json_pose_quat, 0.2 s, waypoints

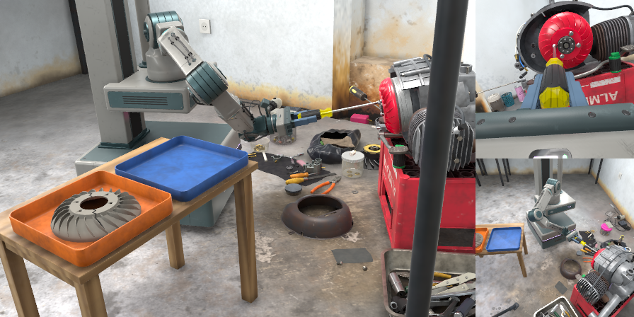R 557 2 366, 97 13 19, 16 -97 -17, 31. Base. Camera 747 -1588 952, -25 87 -42, 97 25 -6
{"arm": {"position": [0.557, 0.002, 0.366], "rotation": [0.117, -0.638, 0.012, -0.761], "gripper": 0.031}, "base": [0.000, 0.000, 0.000]}

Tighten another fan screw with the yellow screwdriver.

{"arm": {"position": [0.557, 0.004, 0.368], "rotation": [0.301, -0.611, 0.172, -0.712], "gripper": 0.021}}
